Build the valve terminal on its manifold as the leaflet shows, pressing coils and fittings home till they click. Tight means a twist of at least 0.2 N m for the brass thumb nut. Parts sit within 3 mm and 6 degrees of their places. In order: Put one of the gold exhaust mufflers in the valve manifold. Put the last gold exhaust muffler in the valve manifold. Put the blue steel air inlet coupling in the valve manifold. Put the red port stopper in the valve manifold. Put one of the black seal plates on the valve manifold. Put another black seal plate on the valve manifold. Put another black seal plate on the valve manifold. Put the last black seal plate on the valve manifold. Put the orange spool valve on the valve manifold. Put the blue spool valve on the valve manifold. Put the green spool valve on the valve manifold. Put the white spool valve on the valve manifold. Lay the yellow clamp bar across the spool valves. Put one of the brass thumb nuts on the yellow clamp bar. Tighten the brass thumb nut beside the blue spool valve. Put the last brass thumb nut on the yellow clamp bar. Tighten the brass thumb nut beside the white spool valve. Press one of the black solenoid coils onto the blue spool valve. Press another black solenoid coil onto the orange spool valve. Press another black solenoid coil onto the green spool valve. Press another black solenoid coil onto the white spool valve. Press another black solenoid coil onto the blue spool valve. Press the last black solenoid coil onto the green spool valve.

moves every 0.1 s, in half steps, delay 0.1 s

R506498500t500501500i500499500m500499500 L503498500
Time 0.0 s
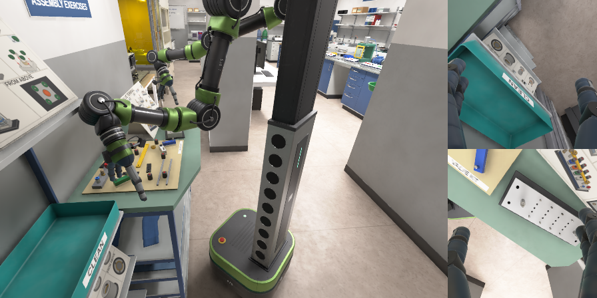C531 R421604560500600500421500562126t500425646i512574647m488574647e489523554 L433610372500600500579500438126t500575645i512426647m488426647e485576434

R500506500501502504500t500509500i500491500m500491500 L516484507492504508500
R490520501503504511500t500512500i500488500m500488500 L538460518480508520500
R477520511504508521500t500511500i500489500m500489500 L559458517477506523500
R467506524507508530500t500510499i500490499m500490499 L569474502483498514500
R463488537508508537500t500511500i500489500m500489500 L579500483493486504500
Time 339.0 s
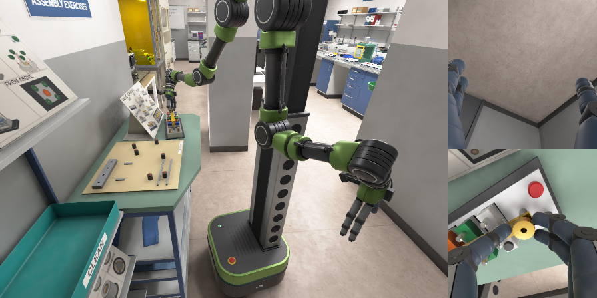C531 R411640614500600500517500599024t500479645i512520647m488520646e474571571 L603622353506600496581498559126t500575645i512426647m488426647e547587419

R500496500500506500500t500505500i500495500
R501496499500508500500t500499500i500498500m500498500
R503496500500530500500t500507497i500495498m500495498
R501496501500568500500t500514494i500489496m500489496
R501498501500600500500t500520491i500485494m500485494
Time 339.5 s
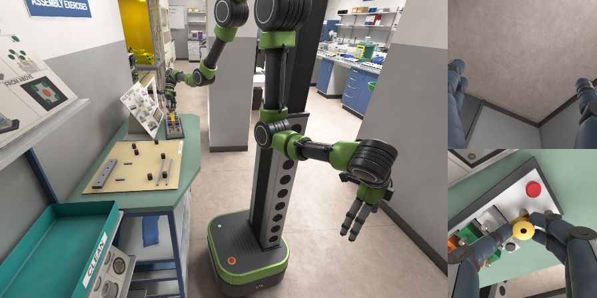C531 R411640614500600500533500594016t500482645i512515646m488516646e476573569 L603622353506600496581498559126t500575645i512426647m488426647e547587419

R500496500501620501500i500487495m500487495
R501496501500626503500
R501496501500628503500i500487495
R501496501500628503500
R501496501501628501500
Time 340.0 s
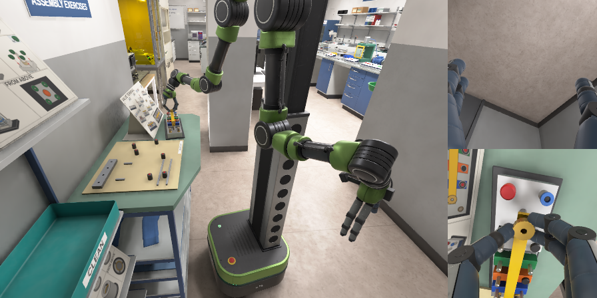C531 R410640614501600500594499534014t500483644i512515646m488515646e486581558 L603622353506600496581498559126t500575645i512426647m488426647e547587419

R503496500501630501500
R504496501503628503500
R503494500503606503500
R501494501503566503500
R503494500503530503500
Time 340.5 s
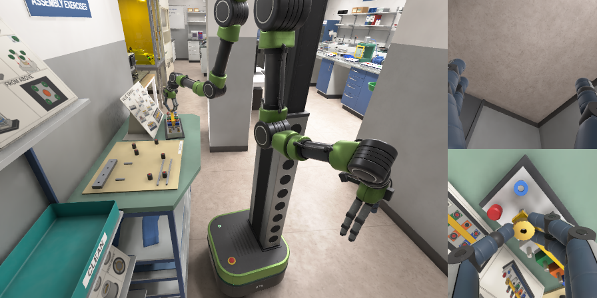C531 R410640615500600499589500455014t500483644i512515646m488515646e491584550 L602622353506600496581498559126t500575645i512426647m488426647e547587419

hold
hold
hold
R503496500500498500500t500513495i500490496m500491497
R503496500500488500500t500504499i500497499m500497499
R503496500500454500500t500499500i500501500m500501500
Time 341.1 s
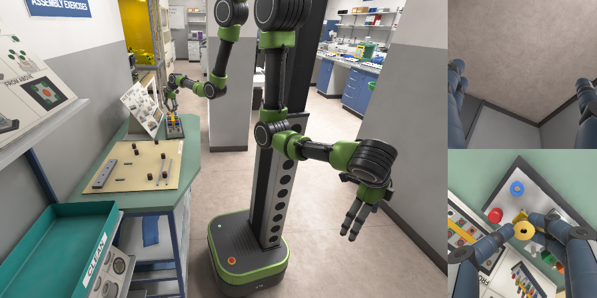C531 R410640615499600500588501452015t500483644i512515646m488515646e492584550 L603622353506600496581498559126t500575645i512426647m488426647e547587419

R504496499500414500500t500498500i500502500m500502500
R503496500500386500500t500497500i500503500m500503500
R501498499500374500500
R501498499499370501500t500500499
R501500499499370501500
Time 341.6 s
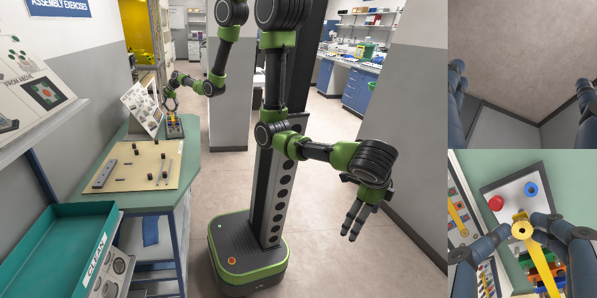C531 R411640614501600501599499516022t500479645i512518646m488518646e488582557 L603622353506600496581498559126t500575645i512426647m488426647e547587419

R501498499499370501500
R501498499499370501500
R501498499497370500500
R501496499499376499500
R501496499499412499500i500502500m500501500
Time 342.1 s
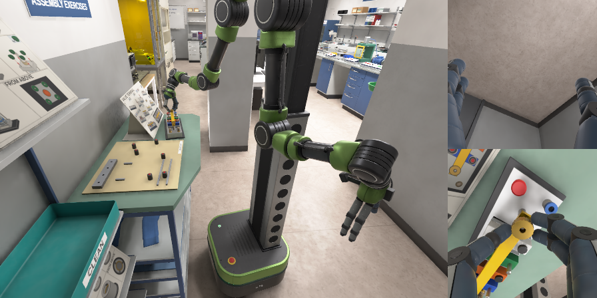C531 R411640614500600501545500589022t500479644i512519647m488519646e477574568 L603622353506600496581498559126t500575645i512426647m488426647e547587419

R501496499499452499500t500500501m500502500
R503498497t500499501i500502500
hold
Rm500501500
hold
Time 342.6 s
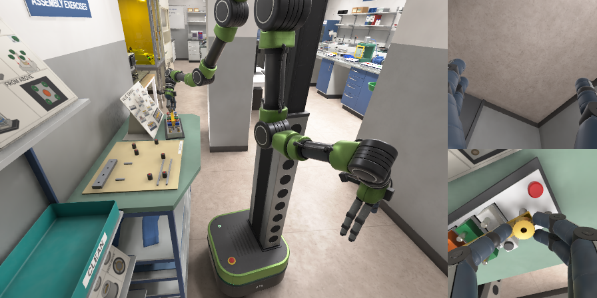C531 R411640614500600500516500599025t500478645i512521647m488520646e474571571 L603622353506600496581498559126t500575645i512426647m488426647e547587419

R501498501500502500500t500504500i500495500m500496500
R501498501500504500500
R501498501500506500500t500504500i500495500
R503498500500508500500t500499500i500495500m500496500
R501498499500530500500t500503499i500497499m500498500
